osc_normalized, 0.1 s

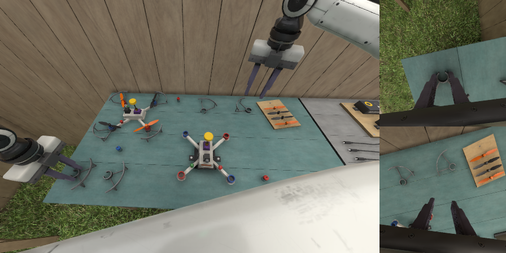R 469 -350 201, 0 -1 -100, -61 -79 0, 44. L 386 384 18, 0 0 -100, 94 -33 0, 32. Base. Camera 142 -17 515, 58 -14 -80, -23 -97 0

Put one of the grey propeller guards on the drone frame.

[0.000, 0.000, 0.000, 0.000, 0.000, 0.000, 0.31, -0.001, -0.003, 0.038, 0.000, 0.002, -0.013, 0.68, 0.000, 0.000, 0.000]
